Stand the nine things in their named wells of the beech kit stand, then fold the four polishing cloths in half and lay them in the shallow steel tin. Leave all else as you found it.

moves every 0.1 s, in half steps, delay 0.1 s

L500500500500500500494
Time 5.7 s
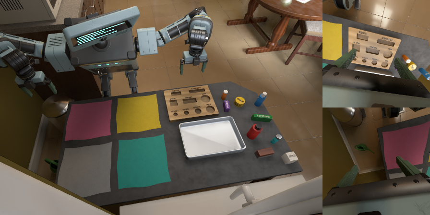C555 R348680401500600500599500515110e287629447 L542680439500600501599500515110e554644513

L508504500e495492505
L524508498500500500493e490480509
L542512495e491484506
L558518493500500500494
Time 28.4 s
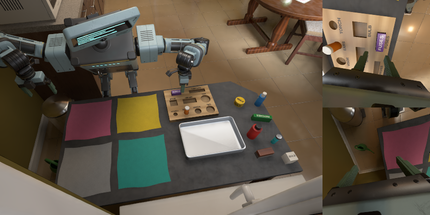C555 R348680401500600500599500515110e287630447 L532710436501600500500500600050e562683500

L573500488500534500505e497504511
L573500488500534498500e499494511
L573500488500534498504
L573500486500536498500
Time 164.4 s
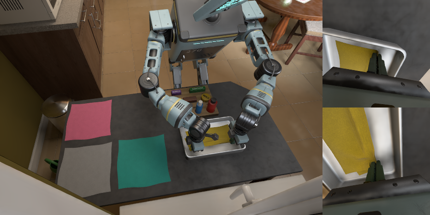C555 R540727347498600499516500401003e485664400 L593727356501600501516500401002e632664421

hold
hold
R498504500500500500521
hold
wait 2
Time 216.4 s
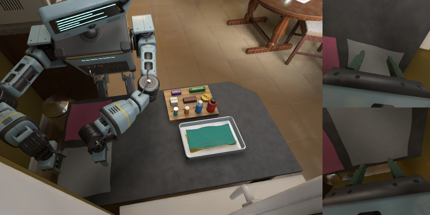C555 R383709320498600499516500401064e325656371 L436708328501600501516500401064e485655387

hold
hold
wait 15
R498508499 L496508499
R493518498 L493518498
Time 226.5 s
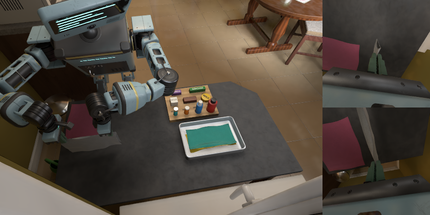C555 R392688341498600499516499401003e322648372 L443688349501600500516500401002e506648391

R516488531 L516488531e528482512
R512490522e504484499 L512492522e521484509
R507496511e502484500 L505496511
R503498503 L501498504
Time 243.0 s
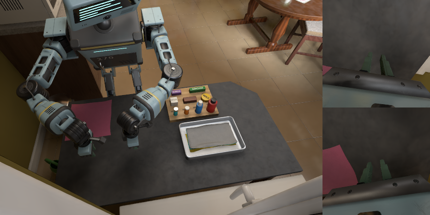C555 R416713336498600499518500402024e355658384 L467713346501600500518500402023e511658409

B499491501
B499494500
B499496500
hold
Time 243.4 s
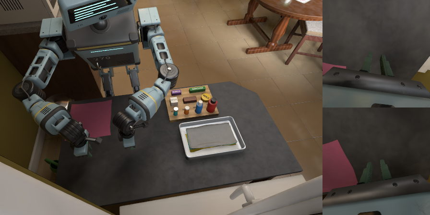C555 R412713336498600499519500402024e351658383 L463713345501600500518500402023e507658409

hold
R492500510 L492500510
R481500523500500500505 L481500523500500500505
R469500539 L468502537
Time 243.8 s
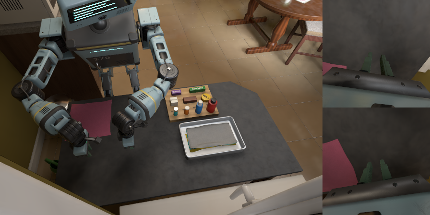C555 R411713337498600499519500402024e350658383 L462713346501600500518500402023e507658409

R461500549500502500505 L460502547500500500510
R456502554 L456502554
R455502557500500500504 L455502557502502501515
R453502557 L455502557
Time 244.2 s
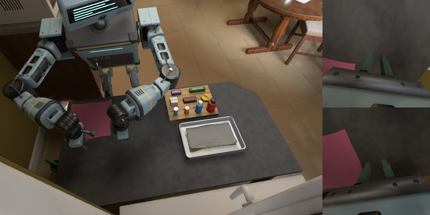C555 R403713346498600499518499402034e337659386 L454713356501600499518499402024e509660410

R453500557502500500505 L455500557500502500505e500500500
R453500559502502501500 L453500557
R455502559500502502505 L453502557502500501504
R455504559 L455504557502500501500
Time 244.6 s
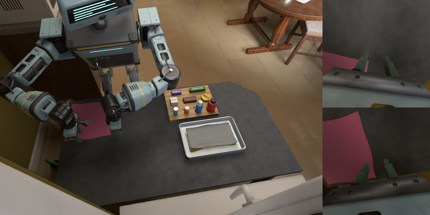C555 R393714359498600499517499402043e323659392 L445713368501600499517499401043e509661410

R453502557502500500505 L455502557502502500505
R453500557 L453502557
R453502559500502500504 L453502557500500502505
R453502559e450490539 L455502557500500502500e478502495
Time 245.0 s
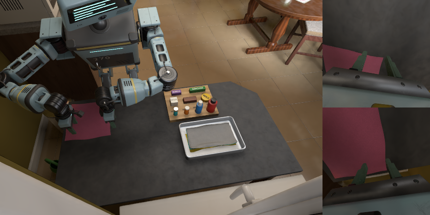C555 R383714372499600499517499401053e311660399 L435714380501600500516500401052e505663409

R455502557502500501505e451490541 L457500556500502500505
R456500554502500501500e453492543 L456500554
R459502552e459492541 L459502550
R467502541500502500500 L467502539
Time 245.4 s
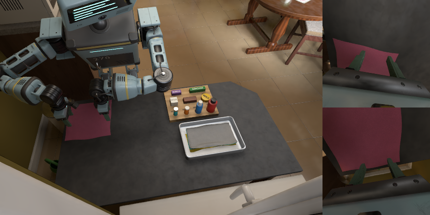C555 R373715384498600499516500401062e301658409 L425714392501600499515499401062e500664408

R476500529 L476500529
R487500516 L487500516
hold
hold
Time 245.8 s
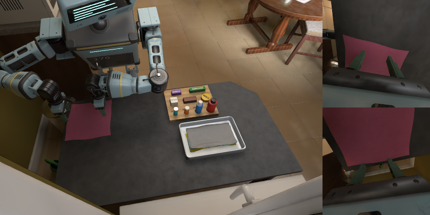C555 R368715391498600499516499401062e295657415 L420714399501600499515499401062e496665408

hold
R498508500 L500508498
R498518500 L497518497502500500500
R496532501 L495530497
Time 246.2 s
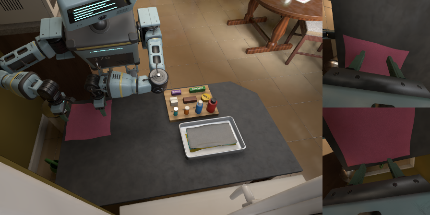C555 R368715391498600499516500401062e295657415 L420715399501600499515499401062e496665408

R494540501500498500500 L495538497
R494542501 L495544497500502502500
R498542499 L498542499
R500534500 L500534500
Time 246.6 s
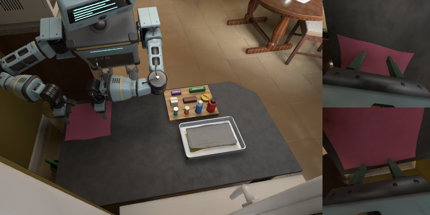C555 R367723391498600499516500401062e295660416 L419723398501600501515500401062e494670408

R500524500 L500524500
R500516500 L500516500
R500512500 L500512500
R500508500 L500508500
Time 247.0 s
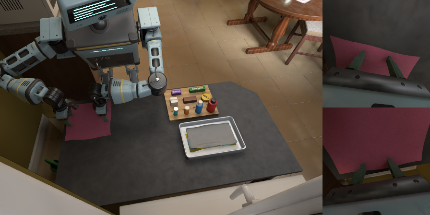C555 R367729391498600499516500401062e295662416 L419729398501600501515501401062e494673409

R500506500 L500506500
hold
hold
R500504500500500500494 L500504500500500500494
R500506500
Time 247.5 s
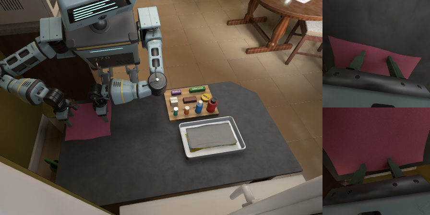C555 R367730391498600499516500401062e295662416 L419729398500600500515500401062e494673410

R500506500500500500494 L500504500502500500494
R500506498500500500494 L500504500502500500494
hold
R500506500500500500497 L500504502500500500497
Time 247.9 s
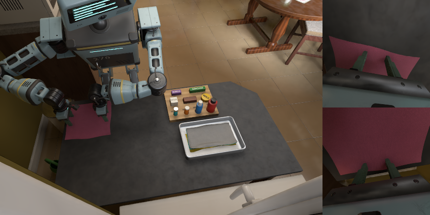C555 R367730391498600500516500401051e295663416 L419730398501600500515500401051e494673409

hold
hold
R500506500500500500494 L500504500502500500494
hold
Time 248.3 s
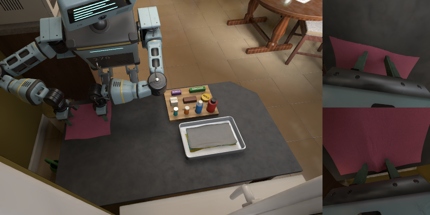C555 R367730391498600500516500401049e295663416 L419730398501600500515500401048e494673409

R500506500500500500497
hold
R500506500500500500494 L500504500500500502494
hold
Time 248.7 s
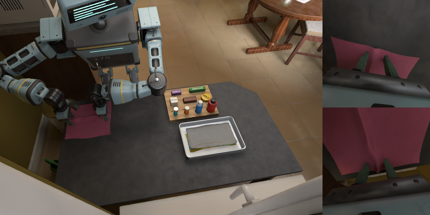C555 R367730391498600500517500401042e295663416 L419730398501600500515500401043e494673409

L500504502502500500497
hold
hold
R500506500500500500494 L500504502500500500494
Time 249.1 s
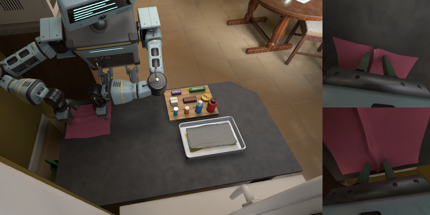C555 R367730391498600500517500401037e296663416 L419730398501600500514500401035e494673409

hold
R500506500500500500497
hold
R500506500500500500494 L500504500502498500494
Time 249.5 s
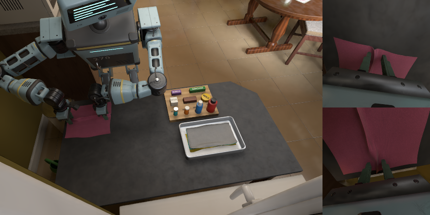C555 R367730391498600500517500401030e296663416 L419730398501600500514500401029e494673409

hold
R500506498500500500497 L500504500502500501497
hold
L500506502500500500500
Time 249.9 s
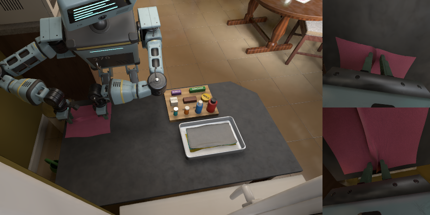C555 R367730391498600500517500401023e296663416 L419729398501600501515500401021e494673410

R500506500500500498494 L500506502500500500495
hold
R498506500500500500494 L500504500502500500494
hold
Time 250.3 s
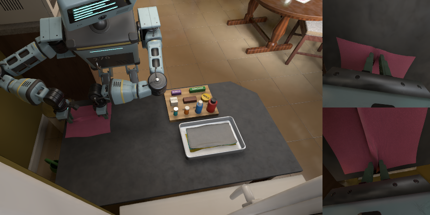C555 R367730391498600499517500401018e295663416 L419730398500600500515500401017e495673410

R500506498500500500496 L500506500500500500496
hold
R500506498500502500497 L501504498500500500497
hold
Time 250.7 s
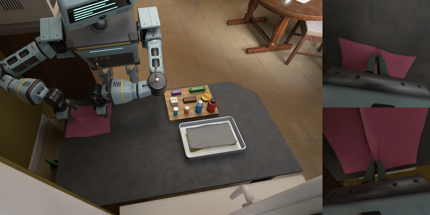C555 R367730392498600500517500401009e295663416 L418730398501600500515500401007e494673410

L501504498500500500497
hold
R500506498500500500497
R499506496500500500504 L501506498500500500504
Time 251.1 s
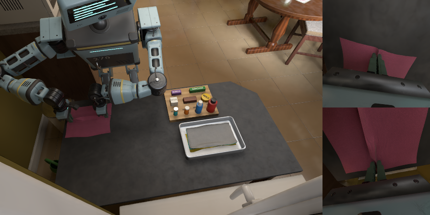C555 R367730392499600500516500401007e295663416 L418730398500600500515500401002e494673410

R499508496498500500504
hold
R498506499500500502504
hold
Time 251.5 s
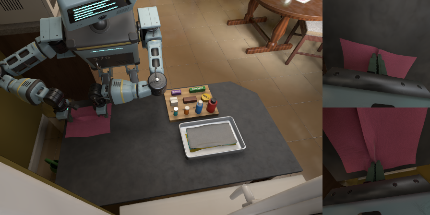C555 R367730391499600499516499401003e295663416 L418730398500600501515500401002e494673410

hold
R498496499 L501496498
R498484499 L503484497
R500468500 L501468498
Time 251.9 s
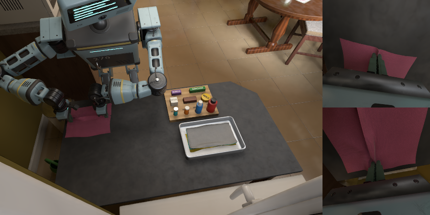C555 R367730391498600500516500401003e295662416 L418729398500600500515500401002e494673410

R502456500 L502456500
R501450498e497476497 L500450500e500468492
R501448498 L500448500500498498500
R502446500 L500446500
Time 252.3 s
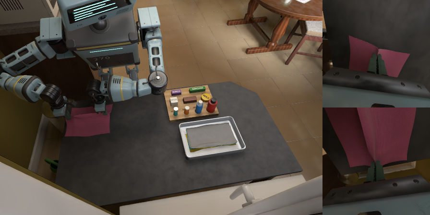C555 R367721391498600500516500401002e295659416 L419721398500600500515500401002e495669408

R502446500 L502448501
R501448498 L502450500
R501448498498500500500 L502450500
R505450495 L505450497
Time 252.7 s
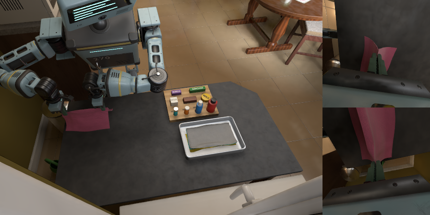C555 R368709391498600500516500401002e295655415 L419709398501600500515500401002e495663407

R512452491 L511452493
R525460483 L521458486
R533468477 L530466478e527474501
R538478472e536488462 L539476474500498498500e533466502
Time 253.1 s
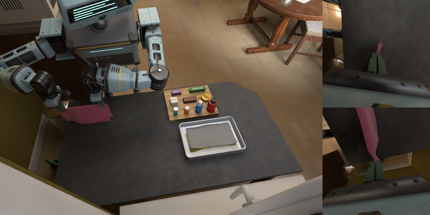C555 R370699389498600499516499401002e297652412 L421699397501600500515500401002e496658406

R540484471500498500500 L543484473e538462505
R542488471 L543488473e537474507
R542488471 L542488471e537486509
R542488471 L542488471500498500500
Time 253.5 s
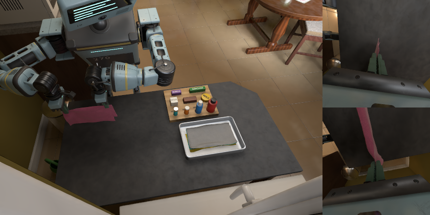C555 R379695383498600499517499401002e306650403 L430695391502600500516500401002e504651407

R542488471 L542488471
R542488469500498500500 L542486471
R542488469 L543486473
R544488470 L543488473500498500500
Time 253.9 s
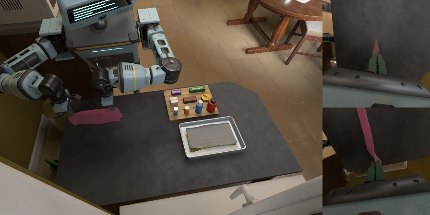C555 R388692376497600499518500402002e315649396 L439692385501600500517500401002e510649409

R544486470 L543488473
R542486471500498498500 L542488471
R540488471 L542488471
R540490471 L539488474
